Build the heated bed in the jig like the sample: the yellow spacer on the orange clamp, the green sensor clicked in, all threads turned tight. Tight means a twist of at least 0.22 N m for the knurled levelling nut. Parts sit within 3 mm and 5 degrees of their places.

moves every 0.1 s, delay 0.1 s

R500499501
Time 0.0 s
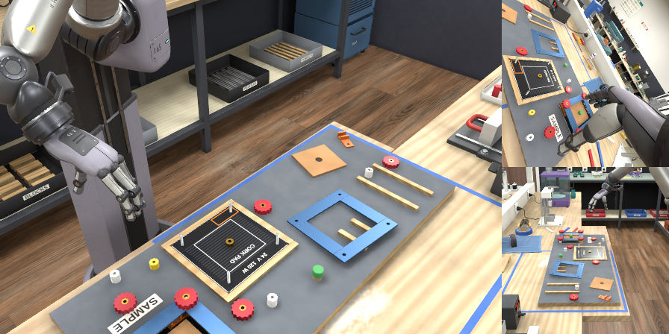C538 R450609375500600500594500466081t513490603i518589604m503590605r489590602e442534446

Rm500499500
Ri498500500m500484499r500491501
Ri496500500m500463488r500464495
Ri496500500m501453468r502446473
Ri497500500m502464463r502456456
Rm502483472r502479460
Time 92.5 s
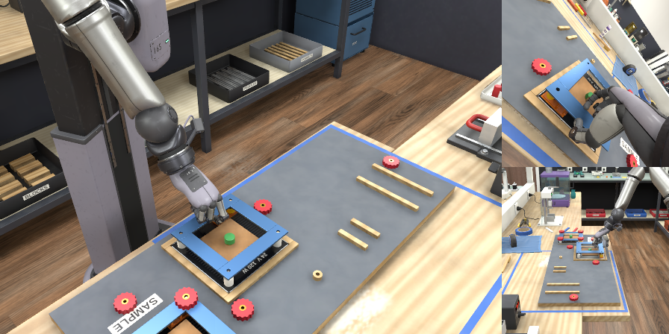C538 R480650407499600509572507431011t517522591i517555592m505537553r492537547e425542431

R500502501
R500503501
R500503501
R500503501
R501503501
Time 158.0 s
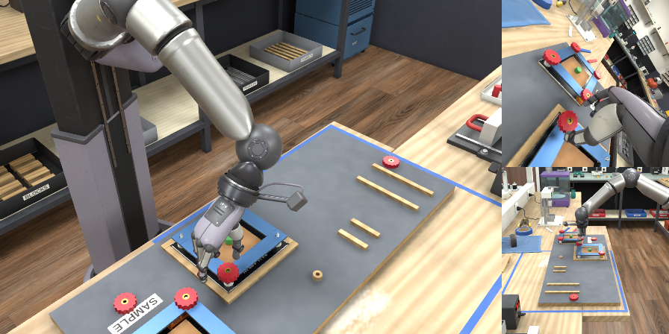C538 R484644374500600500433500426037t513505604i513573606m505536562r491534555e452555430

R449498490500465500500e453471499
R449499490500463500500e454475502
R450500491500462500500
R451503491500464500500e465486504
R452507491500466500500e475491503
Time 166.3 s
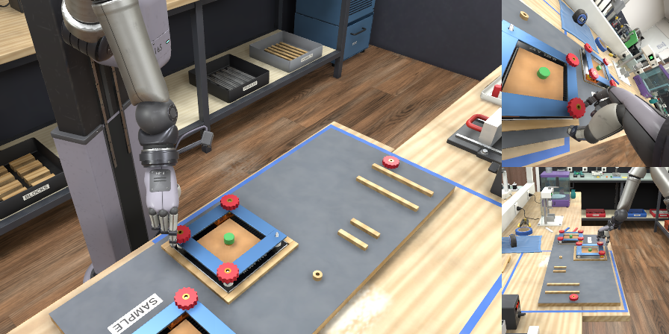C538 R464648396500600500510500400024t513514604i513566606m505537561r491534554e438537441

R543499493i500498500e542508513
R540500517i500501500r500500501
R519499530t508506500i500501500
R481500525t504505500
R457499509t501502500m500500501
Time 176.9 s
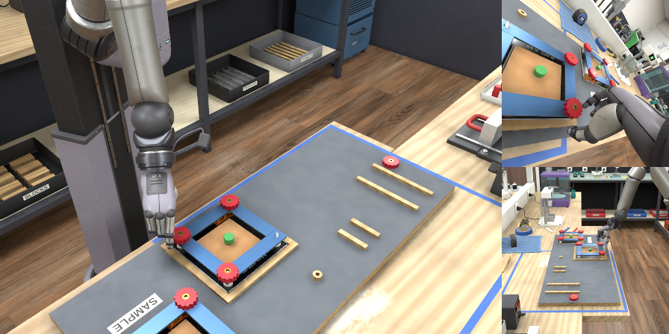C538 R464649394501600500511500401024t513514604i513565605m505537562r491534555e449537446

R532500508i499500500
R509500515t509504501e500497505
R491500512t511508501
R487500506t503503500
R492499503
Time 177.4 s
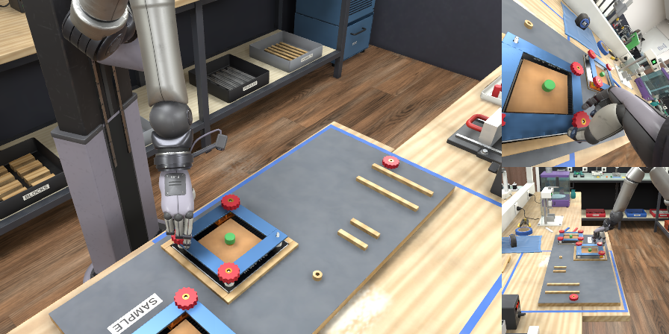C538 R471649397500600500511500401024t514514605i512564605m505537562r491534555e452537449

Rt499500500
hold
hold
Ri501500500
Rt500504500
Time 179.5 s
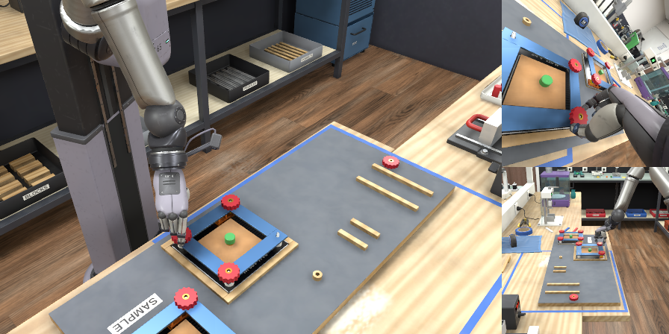C538 R470649397500600500509500400017t511520604i512561605m505537554r491535549e434539436

R500499501499519500500
R500499501499522500500
R499499500500523500500
R498499500500523500500t511530489m500501499
R498499501500520500500
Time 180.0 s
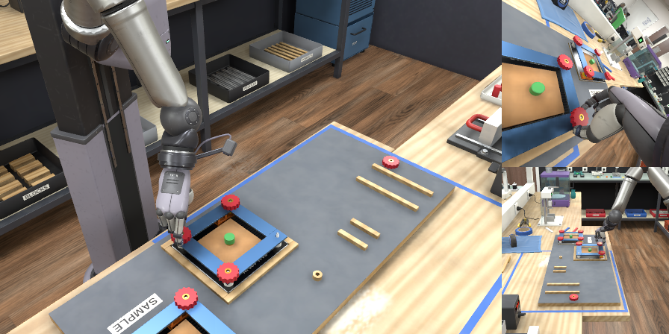C538 R470649397500600500479500402016t506520604i514561605m505537553r491536547e440540437

R498499501500515501500
R498499502500511500500t513530489
R499499502500509500500
R499499502500508500500
R500499502500508500500
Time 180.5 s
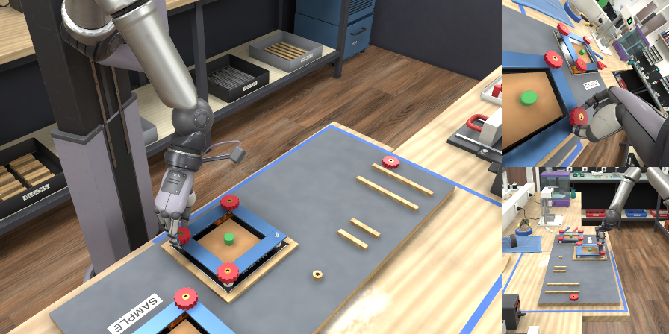C538 R470649397500600500462500408017t507520604i514561605m505538552r491536547e442541437

R500499501500508500500t514530488
R500499501500508500500
R500499501500508500500
R500499502500509500500
R500499502500509500500
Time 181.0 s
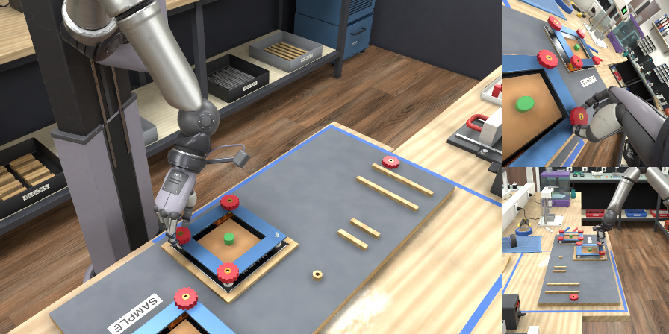C538 R470649397500600500452500412016t507521604i514561605m505538552r491536547e443542436

R500499502500509500500
R500499502500508500500t516530488
R500499501500500500500
hold
hold
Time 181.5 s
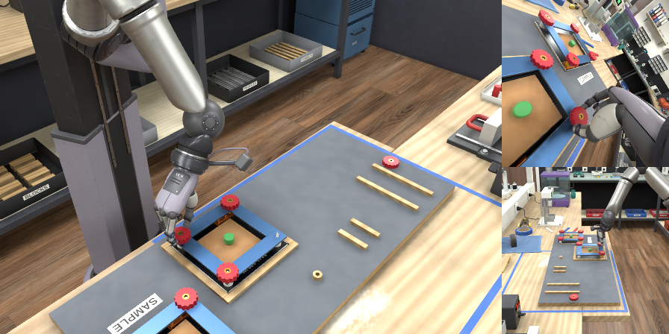C538 R470649397500600500448500414016t509521604i514561605m505538552r491536547e443543436

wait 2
Rt514528490i502476492
R500498502t507513497i500489497
R501497502t500499500i500501500
Rt500498500i500501500
R500497501t500497500i500502500
Rt501496500i500503500
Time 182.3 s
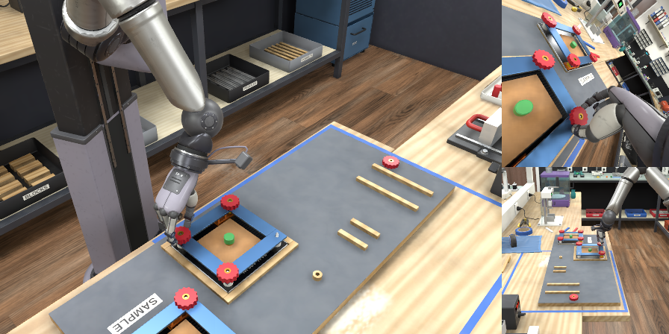C538 R470648397500600500448500415020t508519604i514564605m505538552r491536547e443543436

Rt502489500i500509500m500499503r500499503
Rt503490500i499509500m500499505r500499504
Ri499505500r500499504
R501498502t502496500m500500505r500499505
R506491505500498500500t501496500i499501500m500500505
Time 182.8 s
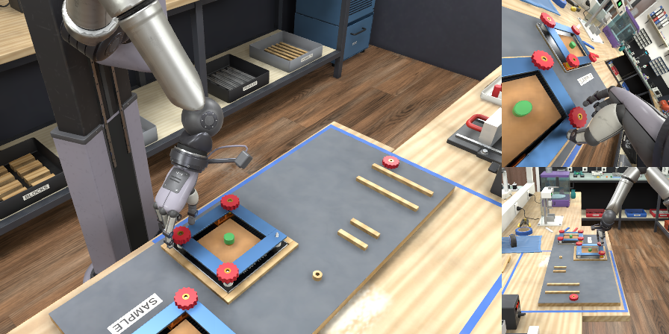C538 R470648397500600500448500415034t511508604i513573605m505537557r491535551e443542436

R514484509500496500500r500499503
R529483518499492500500m500500503r500500502
R544486526499488500500
R555492532500484500500
R560496534500482500500
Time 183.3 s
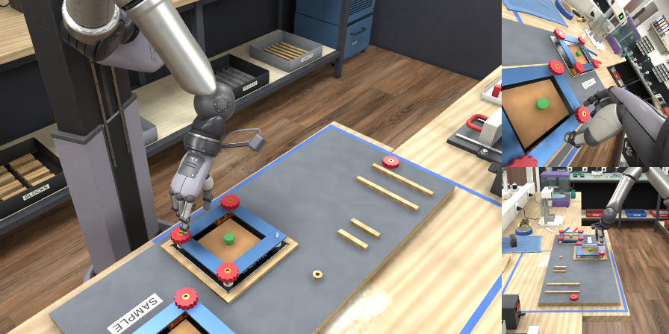C538 R484642405500600499460499408038t512505604i512573605m505537562r491534555e447540441

R560499534500480499500
R559500534500479499500
R557500534501477499500
R557499534501476500500
R556499533500476500500e525509515
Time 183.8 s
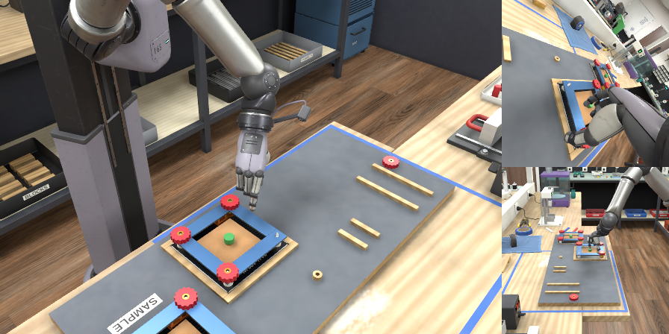C538 R508642419500600500488500401038t512505604i512573605m505537562r491534555e459544446

R556499533500476500500e525510516
R556499533500476499500
R557499533500475499500
R556499533500475499500
R556499533500476499500t501500500
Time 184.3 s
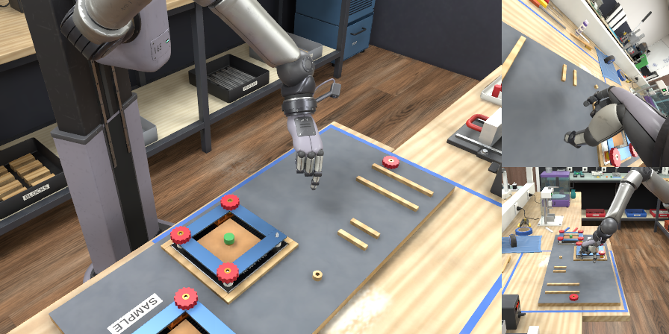C538 R536642434500600500530500404038t512505604i512573605m505537562r491534555e470550453

R557499534500477499500
R558500534500478499500
R558501534500479499500
R558502534500480499500
R556507533500482499500
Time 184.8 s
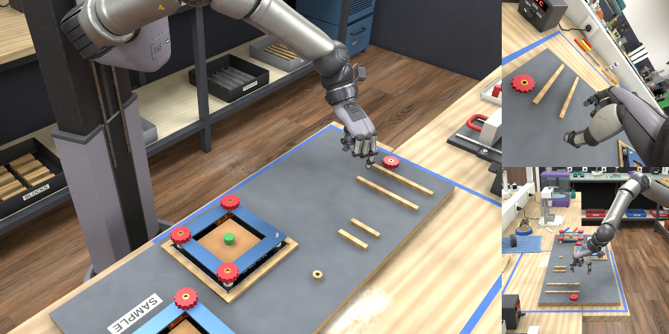C538 R559642448500600500557500418038t513505604i512573605m505537562r491534555e481563458

R552512530500485500500
R537517522500489500500
R522518514500493499500
R509514506
R503508502
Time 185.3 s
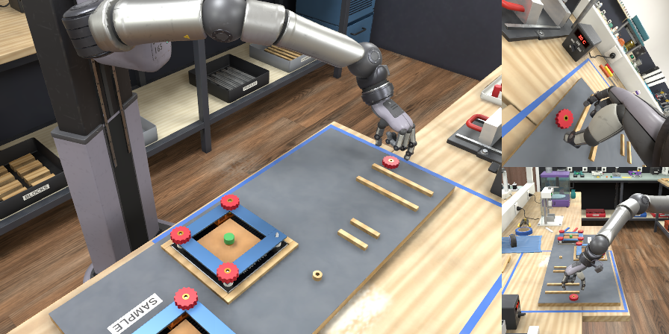C538 R577649458500600500572500430038t513505604i512573605m505537562r491534555e488580466

R501504501
R500503501
R500502501500500500500
hold
hold
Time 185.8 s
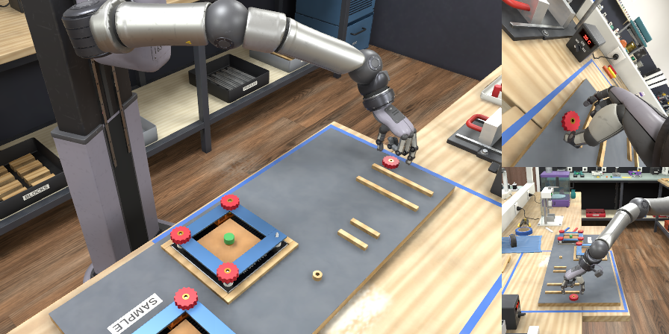C538 R578651459500600500572500431038t513505604i512573605m505537562r491534555e489582466

hold
R497504502t500506500i500496500
R496509503
R496512502i500496500
R498511502t500504500i500495500
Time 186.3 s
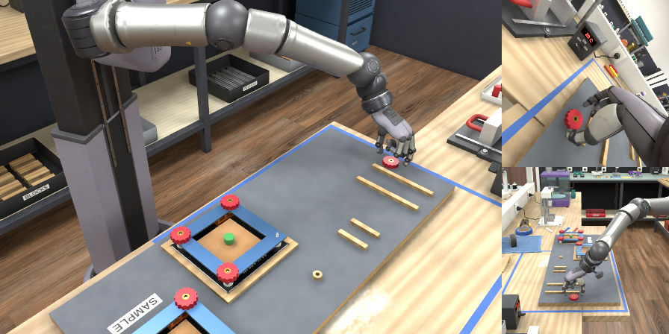C538 R577654459500600500572500431030t513510604i512569605m505537562r491534555e489583466

R498507502t500504500i500495500
R499503501i500495500
Rt500504500i500495500
Rt500504500i500495500
Rt500504500i500494500
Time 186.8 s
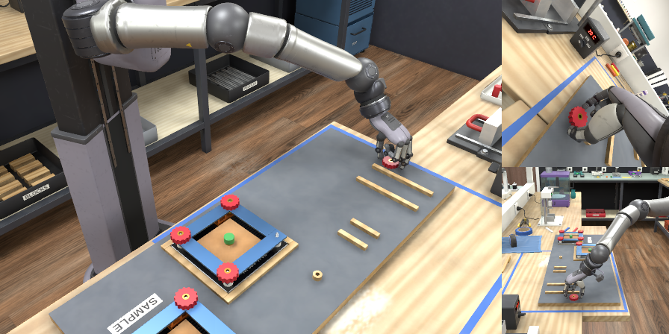C538 R577656459501600500572500431023t513515604i512565606m505537562r491534555e489584467

Rt499504500i500494500
Ri500493499
Rt500499500i501497499
Rt501504500i501493499m500500499r500500499
Rt501509498i501490498m500500497r500500497
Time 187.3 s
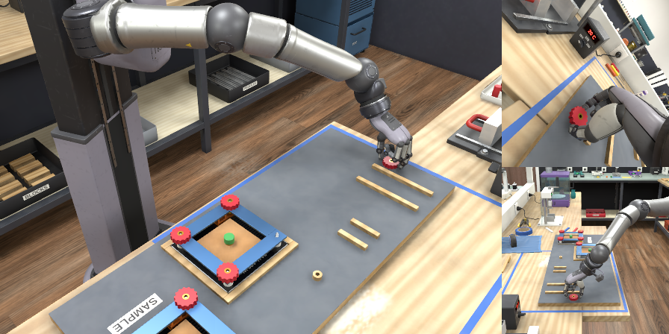C538 R577656459501600500572500431021t512517604i513563605m505537562r491534555e489584466

Rt501512498i501487498
Ri501488498m500500497
Rm500500497r500500498
Rr500500498
Rt501511498m500500497r500500498
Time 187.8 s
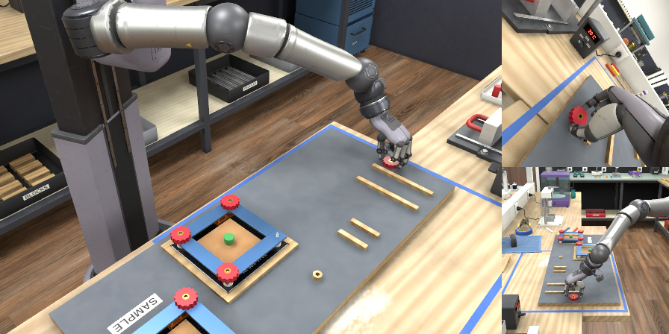C538 R577656459501600500572500431019t513518604i512561605m505537557r491534551e489584466

R499498501
R496489499500501501500m500500498r500501498
R492479494500503500500m500500498
R480472482500506500500e489462486
R466472469500509500500m500501498r500501498e482453477
R455478460500512500500
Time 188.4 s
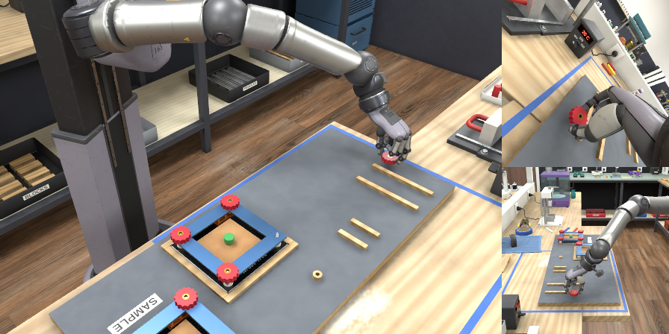C538 R573649455500600500569500428019t513518604i512561605m506537554r491535549e486573462

R451485456500514500500
R450492455500516501500
R451496455500517501500
R451498456500518501500
R451499456500518500500
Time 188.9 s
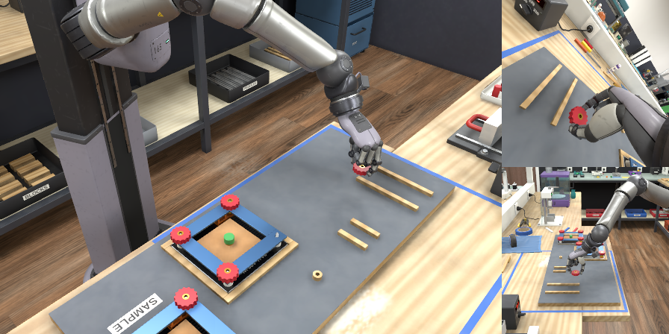C538 R551644435500600500551500414019t513518604i512561605m505538553r491536547e474558450

R450499456500518500500e477483483
R450499455500517500500
R450499455500517501500
R451499456500516501500
R452499457499514501500
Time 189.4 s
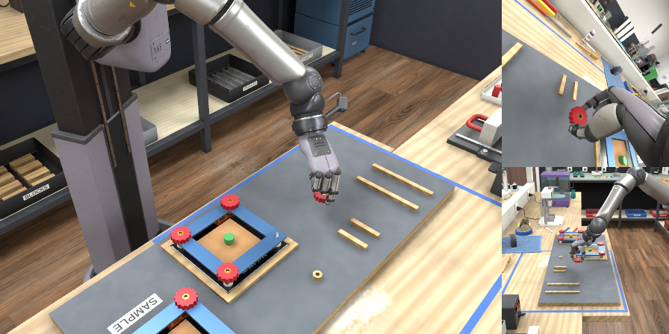C538 R530644415501600501526501403019t513518604i512561605m505538553r491536547e463552442

R455499460499511501500
R463499467499508500500
R472499476500506500500
R484501487
R493502495
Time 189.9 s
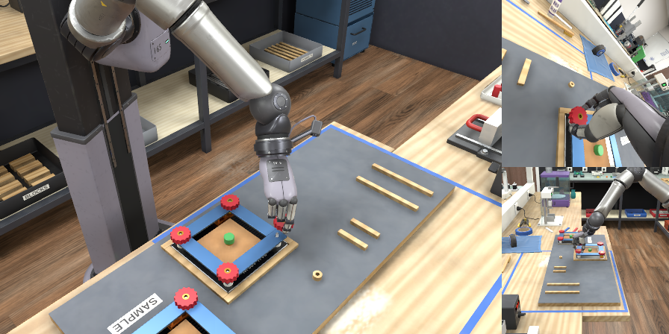C538 R513644399501600500511500401019t513518604i512561605m505538553r491536547e454550435

R499502500
R500502501
R500502501
hold
hold
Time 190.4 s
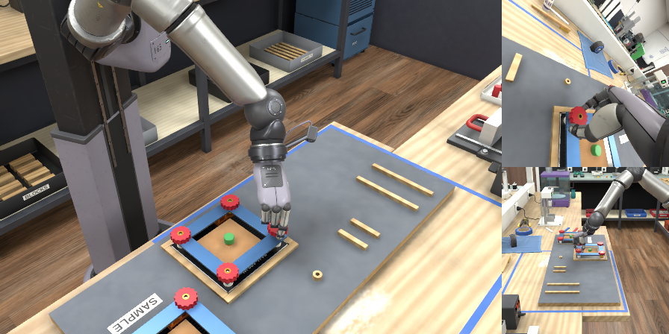C538 R512646398500600500511500401019t513518604i512561605m505538553r491536547e454551435

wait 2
R500500501
R500500500
R500502500
R500502500
R500503501
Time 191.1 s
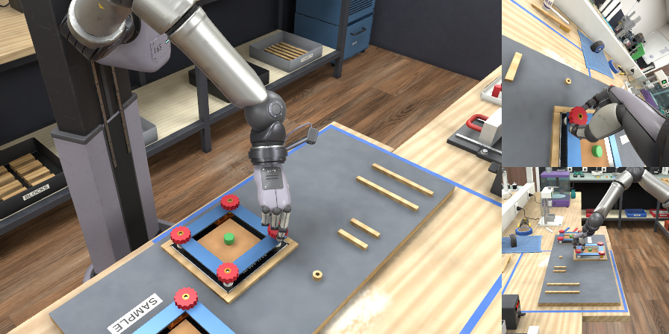C538 R512646398500600500511500401019t513518604i512561605m505538553r491536547e455551435

R500503501
R499503501
R499504501
hold
hold
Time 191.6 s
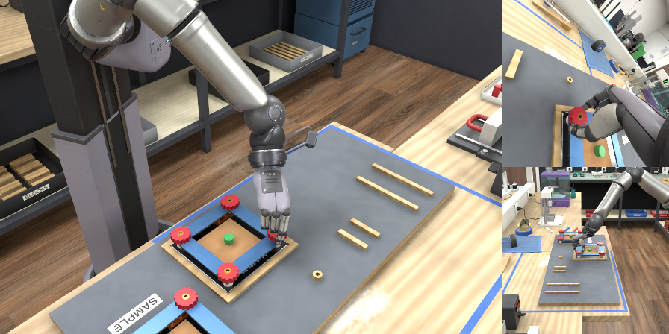C538 R512648398500600500511500401019t513518604i512561605m505538553r491536547e456552435

hold
Rt501506499i501494499
R500499501t499500500i500500501
Rt500498500i500502500
R502499503t500497500i500503500
R511499510
R516499517
R495499514e502493508
R469499504e485486502
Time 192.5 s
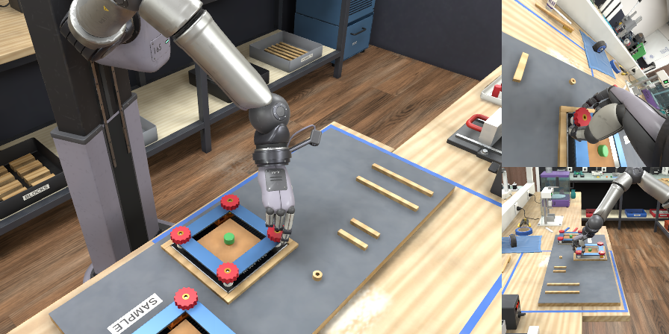C538 R515648401500600500511500401026t512514604i512567606m505538553r491536547e458552437

R464499485e480491493
R480499473500501500500i498491499e487504487
R517498476m500500501r500500501e508516492
R542500492i500499500m500499504r500499504
R539500517m500500505
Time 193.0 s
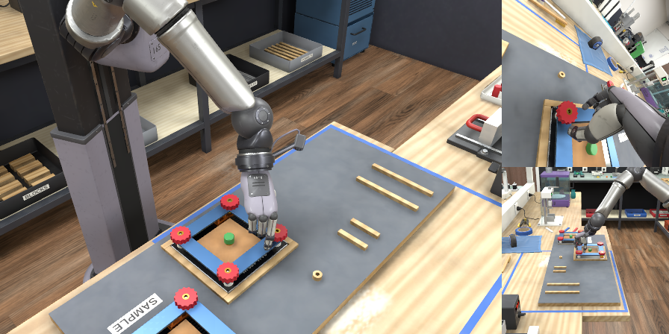C538 R510648394500600500510500401028t507511604i511564605m505538553r491536548e456553434

R520499532t510507501m500500505r500499504
R483501525t507508500m500500503
R457499509t502502500i501500500m500499503r500499503
R460498485m500499503
R479499473t499499500i499492499
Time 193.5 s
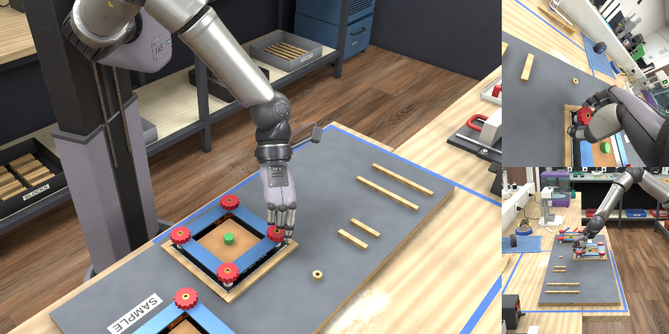C538 R508648399500600500511500401026t514514604i513569606m505536560r491534554e454549436

R517498477r500500501
R543500492t499500500
R539500517r500500501
R520499531t510508501
R483501526t507508500
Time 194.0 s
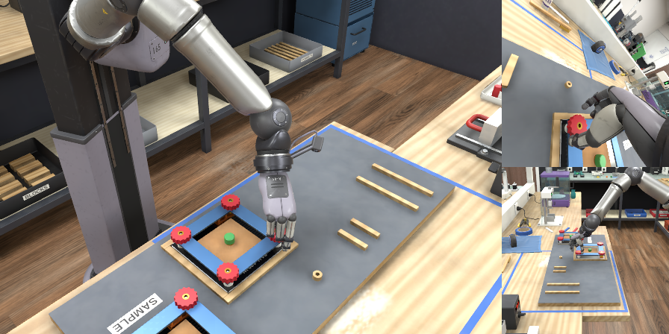C538 R517648397500600500510500401027t510511604i513564605m505536562r491534555e460554437

R457499509t502502500m500500501e480479503
R460498486
R479500472t499499500
R517498477i499495500
R543500492i499499500
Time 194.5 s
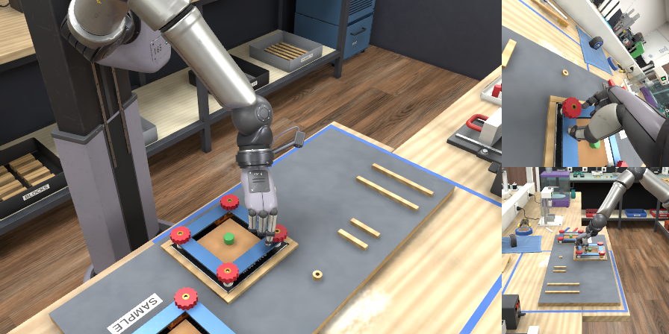C538 R507648395501600500510500401024t513514604i513565605m505536562r491534555e454551435

R539500517
R520499531t509508501i500501500
R483500526t506508500
R457498509t501503500
R460498486t500501500
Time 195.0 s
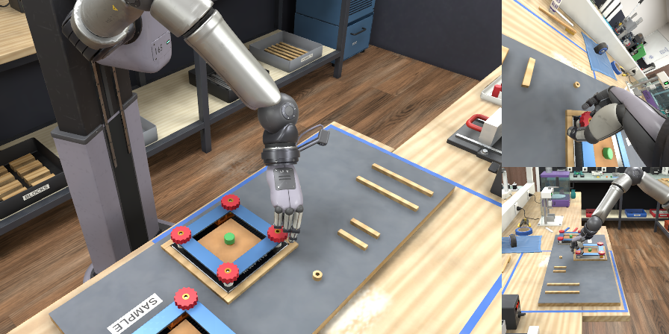C538 R515648401500600499511499401025t513514604i514568605m505536562r491534555e457550438

R479500473t499499500i498492500
R518499477
R543500492
R539500516
R519499531t510508501e516496516
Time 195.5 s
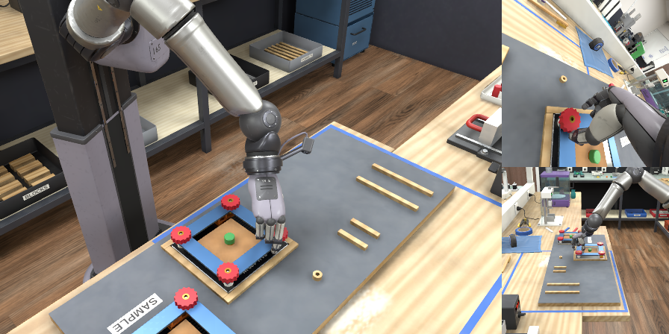C538 R514648395500600500510500401033t504505604i512564605m505536562r491534555e459554436

R483500526t507508500
R457499510t502502500
R461498486
R479500472t499499500
R517498476
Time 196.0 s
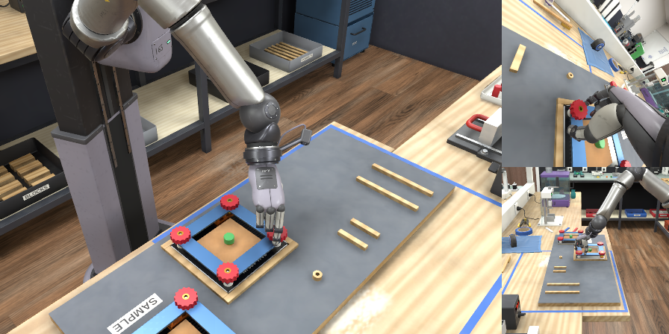C538 R507648398500600500510500401024t513514604i512566606m505536562r491534555e454549436

R543500492
R539500517
R520499532t510508501
R483500526t508509500
R458499510t502503500
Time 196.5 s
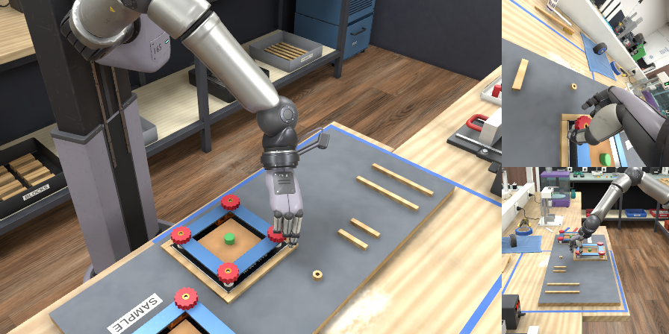C538 R517649400500600500510500401025t512513604i512564605m505536562r491534555e460552438

R461498486e480488494
R479500472t499499500
R517498477t499499500
R542500492
R539500517
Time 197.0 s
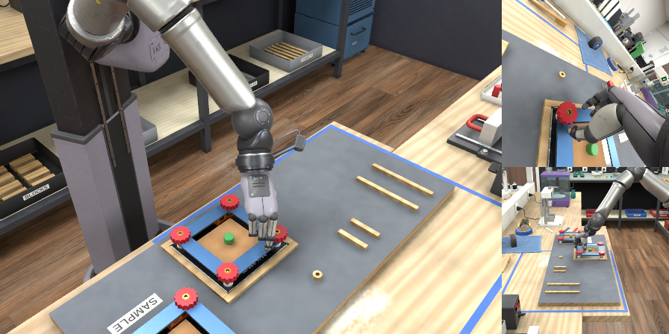C538 R512648394500600500510500401031t504507604i512564605m505536562r491534555e458553436

R520499531t509508501
R483500526t506508500
R457498509t501502500
R460498486
R479500472
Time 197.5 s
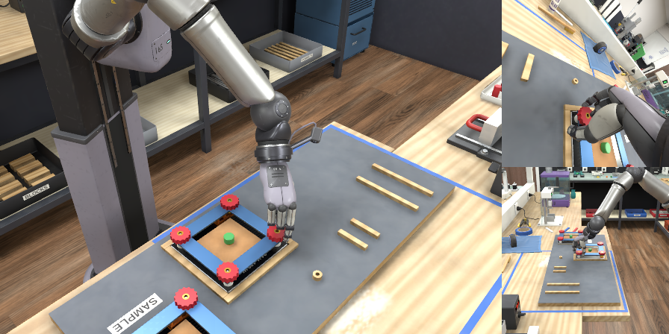C538 R510648400500600499511499401027t513515604i513572606m505536562r491534555e456549438

R517498477
R543500492
R539500517
R520499531t510507501e516497517
R483501526t507508500
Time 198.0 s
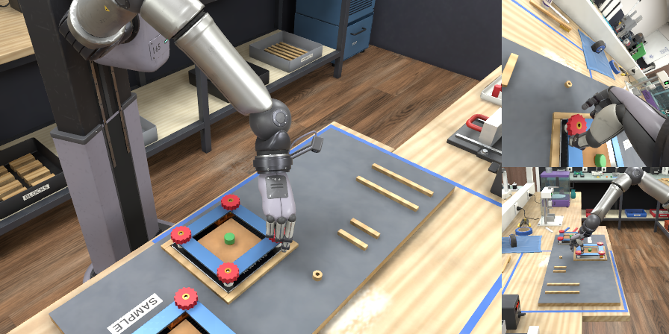C538 R517648397500600500510500401028t510510604i512564605m505536562r491534555e461553438

R458499510t502503500
R460498486t500501500
R479499472
R517498477i500495499
R543500492i500499500
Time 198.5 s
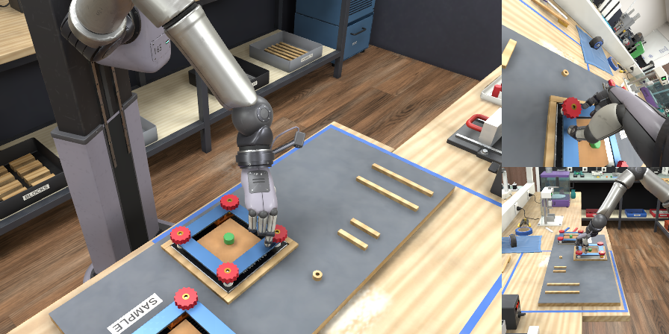C538 R507648395501600500510500401024t513515604i512565605m505536562r491534555e456551436

R539500517
R520499531t510507501
R483501526t507507500
R457499509t501502500
R460498486e481488494
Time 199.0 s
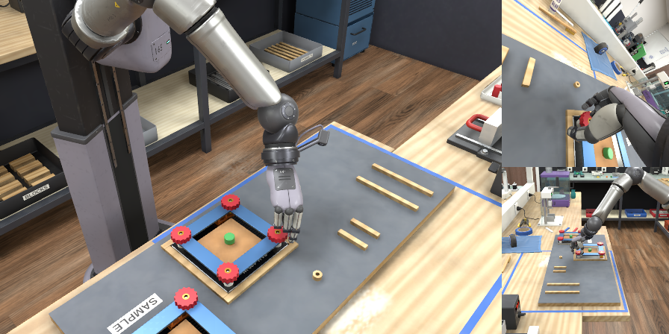C538 R515648401500600499511499401025t514514604i514568606m505536562r491534555e458550439

R479500472
R518498477i500495499
R543500491i500499500
R538500508
R521499517t511508501
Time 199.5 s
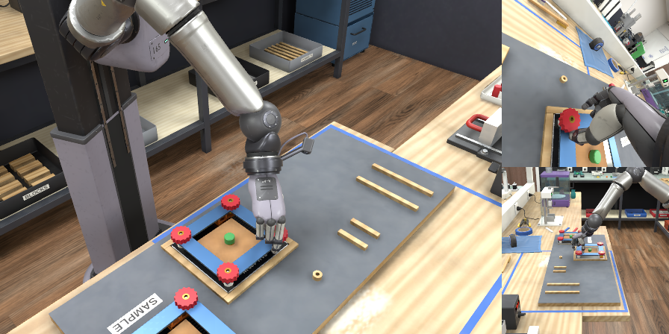C538 R514648394500600500510500401033t503504604i513564605m505536562r491534555e460554437

R504500513t509511500
R498499508t502503500
hold
Rt499499500
Rt499499500
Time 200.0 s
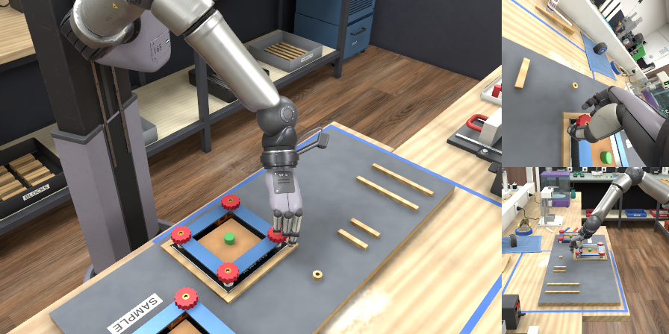C538 R517648398500600500510500401023t513515605i512564606m505536562r491534555e461553439

hold
hold
R500499510
R497499517
R478499514
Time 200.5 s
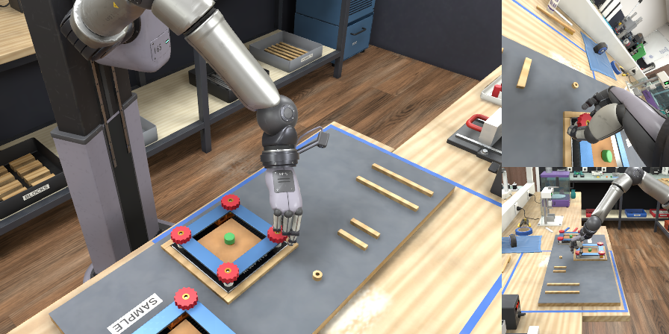C538 R517649400500600500510500401024t513514604i512564606m505536562r491534555e462552440

R459499503
R462499483
R479499472i499491499
R516498477i499493499
R542500493500500501500i500499500
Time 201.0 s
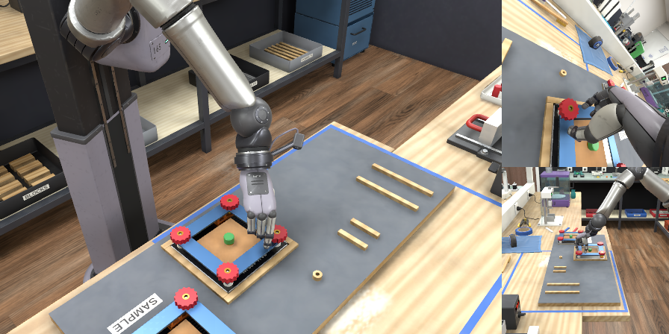C538 R508648394501600500510500401024t512514604i513564605m505536562r491534555e456550436

R539501517
R519499531t509507501e515497517
R483501525t506507500e498483514
R457498509t502502500
R461498486
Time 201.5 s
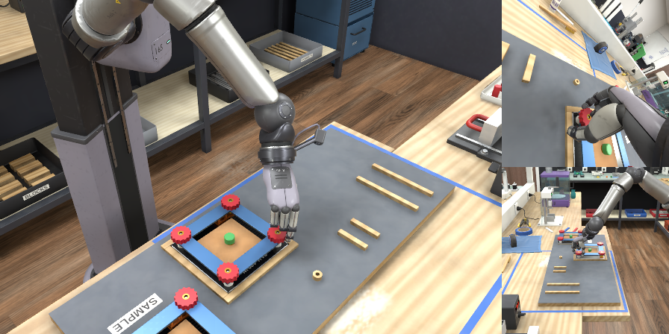C538 R512648401500600499511499401027t513515604i515573606m505536562r491534555e460549441

R479500472t499499500
R517499477i499494500
R542500492i499499500
R539500517
R519499531t509507501i500501500
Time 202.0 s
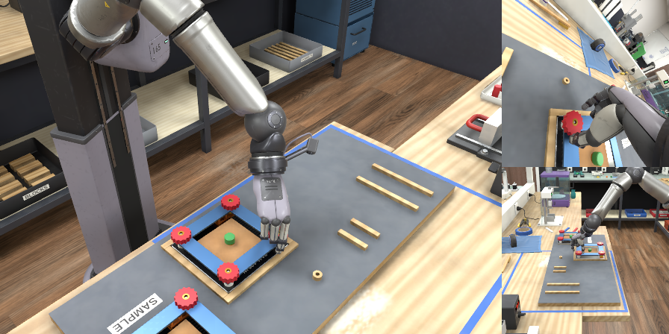C538 R516648396500600500511500401030t508508604i512564606m505536562r491534555e461553438

R483500526t506508500
R458498510t502503500e483478506
R461498486e481488495
R479499472t500499500i499491499e489502488
R516499477i500493499
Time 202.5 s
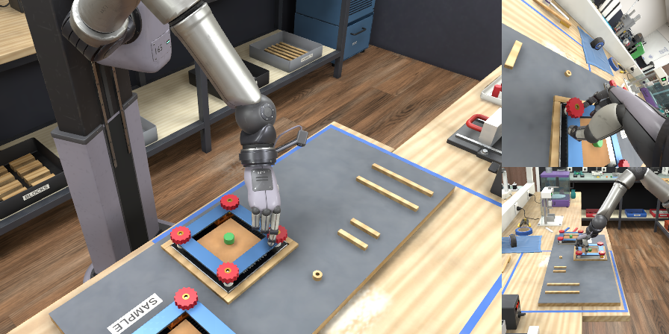C538 R506648397500600500511500401024t513515604i513566605m505536562r491534555e457548439

R542500492i500498500
R538500517
R520499531t509507501
R484500526t508508500i500501500
R458499509t502503500
